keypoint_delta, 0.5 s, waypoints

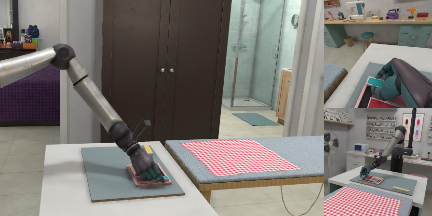R 29 569 1288, 62 76 17, 26 0 -97, 9, tips 15 30 124, 15 63 126, 7 45 65, -10 42 59, -22 41 53. Base. Camera 604, 1 23 97, 100 -6 0

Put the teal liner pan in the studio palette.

R500501500497499510502499491t500493500i500508500m500501503r500500503l500500502 B500500500
